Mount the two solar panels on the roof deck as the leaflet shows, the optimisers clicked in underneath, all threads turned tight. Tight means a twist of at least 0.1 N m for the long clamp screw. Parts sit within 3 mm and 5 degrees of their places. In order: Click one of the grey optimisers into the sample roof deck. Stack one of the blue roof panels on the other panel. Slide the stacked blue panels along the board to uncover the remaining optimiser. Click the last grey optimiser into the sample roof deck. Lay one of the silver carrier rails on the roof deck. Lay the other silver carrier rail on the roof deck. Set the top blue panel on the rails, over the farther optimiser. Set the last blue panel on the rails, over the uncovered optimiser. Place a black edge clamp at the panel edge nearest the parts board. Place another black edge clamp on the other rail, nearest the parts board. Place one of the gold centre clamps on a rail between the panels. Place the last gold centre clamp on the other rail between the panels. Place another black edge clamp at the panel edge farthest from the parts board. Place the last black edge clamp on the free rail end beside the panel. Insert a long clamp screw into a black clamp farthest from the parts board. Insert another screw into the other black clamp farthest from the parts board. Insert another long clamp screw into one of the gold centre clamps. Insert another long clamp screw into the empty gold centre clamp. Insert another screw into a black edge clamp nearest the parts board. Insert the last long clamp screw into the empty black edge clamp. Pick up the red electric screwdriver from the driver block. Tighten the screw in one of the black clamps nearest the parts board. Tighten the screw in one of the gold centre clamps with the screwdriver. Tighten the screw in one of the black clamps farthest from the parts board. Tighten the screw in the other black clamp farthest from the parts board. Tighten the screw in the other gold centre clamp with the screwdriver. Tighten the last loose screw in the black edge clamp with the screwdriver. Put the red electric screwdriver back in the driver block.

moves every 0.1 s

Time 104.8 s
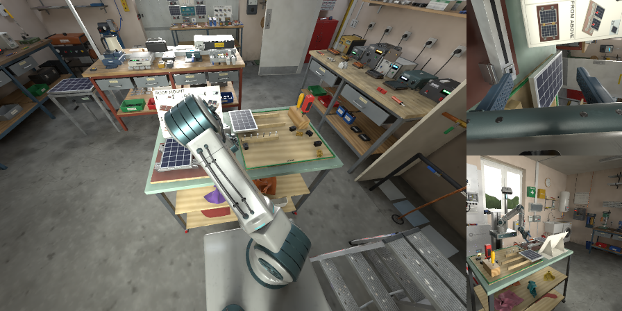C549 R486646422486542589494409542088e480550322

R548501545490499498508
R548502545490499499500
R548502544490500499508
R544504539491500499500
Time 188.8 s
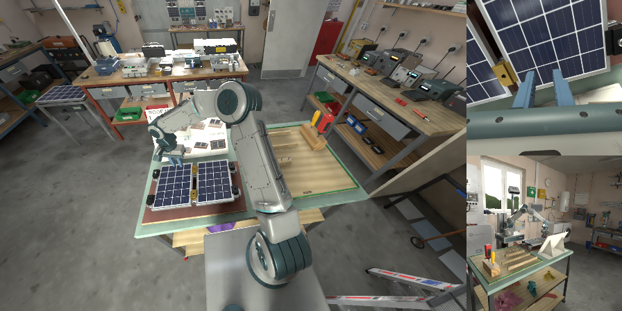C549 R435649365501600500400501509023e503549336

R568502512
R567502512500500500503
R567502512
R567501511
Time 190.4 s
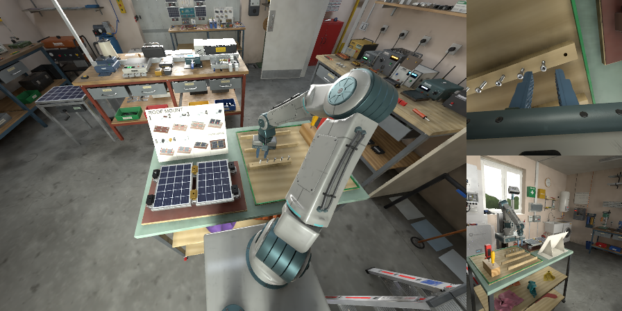C549 R536655384500600500400500509029e564539323

R502508500
R500502500
hold
hold
hold
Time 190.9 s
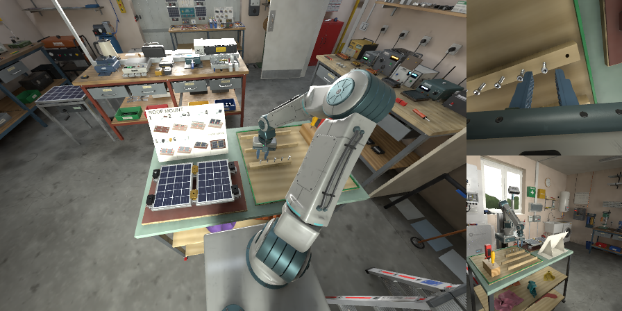C549 R537657384500600500400500509029e564540324

R500508500
R500515500500500500495
R500517501
R500514501
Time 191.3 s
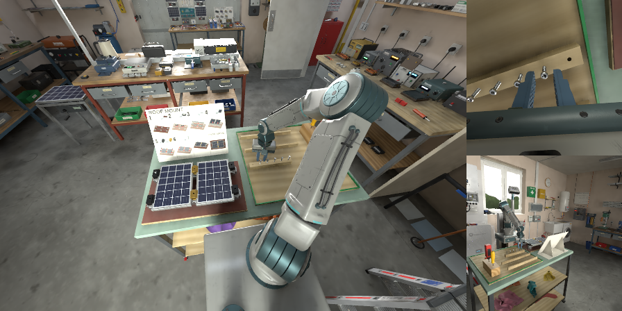C549 R537663384500600500400500509024e564542327

R500509500
hold
R500501500
R500500500500500500476
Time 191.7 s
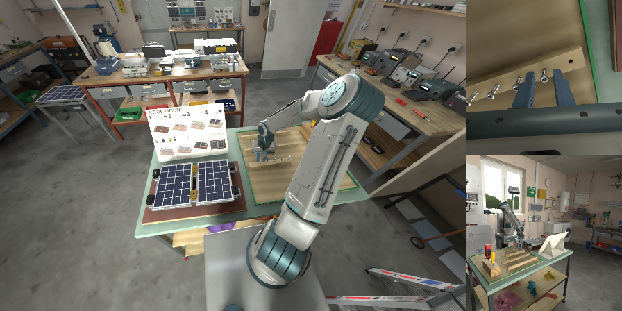C549 R537665384500600500400500509024e565543328

hold
R500500500
hold
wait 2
R500489500
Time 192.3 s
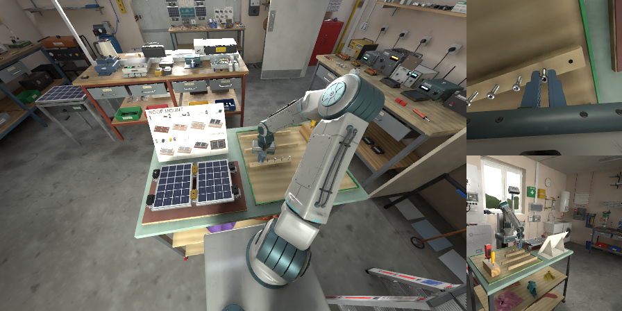C549 R537664384500600500400500509009e565543328

R500476500
R500463500
R499457500
R495458498
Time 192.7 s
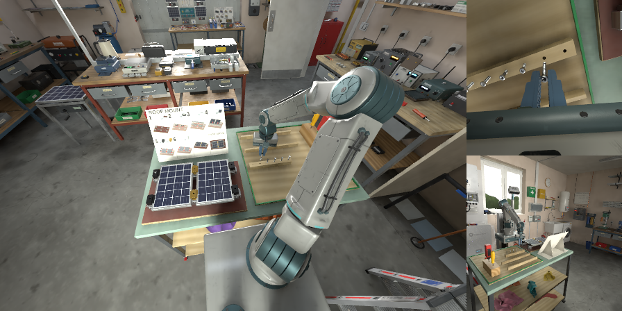C549 R537648384500600500400500509009e564537320

R488464494
R471478487
R454491479
R443499475
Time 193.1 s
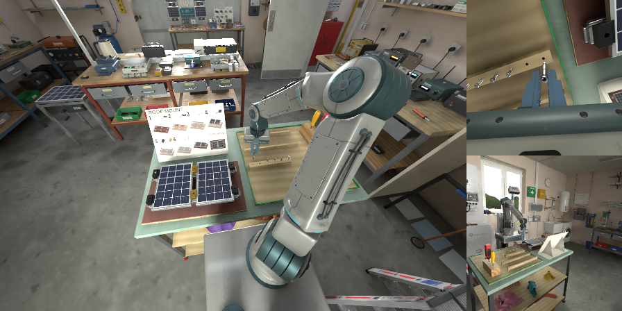C549 R522640377500600500400500509009e557530314

R441501473
R441501473
R441500473
R440500473
